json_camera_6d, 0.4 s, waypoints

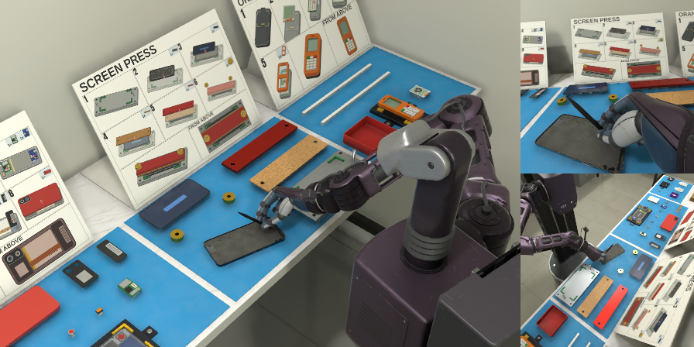R 8 100 1503, -63 73 24, -46 -61 64, 2, tips 13 32 104, 21 46 105, 4 46 104, -8 34 49, -17 32 45. Base. Camera 1105, 0 -75 -66
{"arm": {"position": [0.008, 0.100, 1.503], "rotation": [-0.621, -0.294, -0.727, -0.463, -0.611, 0.642], "gripper": 0.002, "thumb": [0.013, 0.032, 0.104], "index": [0.021, 0.046, 0.105], "middle": [0.004, 0.046, 0.104], "ring": [-0.008, 0.034, 0.049], "little": [-0.017, 0.032, 0.045]}, "base": [0.000, 0.000, 0.000]}

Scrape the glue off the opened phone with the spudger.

{"arm": {"position": [-0.022, 0.113, 1.488], "rotation": [-0.628, -0.299, -0.719, -0.453, -0.611, 0.650], "gripper": 0.000, "thumb": [0.015, 0.055, 0.094], "index": [0.018, 0.035, 0.100], "middle": [0.004, 0.036, 0.099], "ring": [-0.008, 0.033, 0.049], "little": [-0.017, 0.032, 0.045]}, "base": [0.000, 0.001, 0.000]}
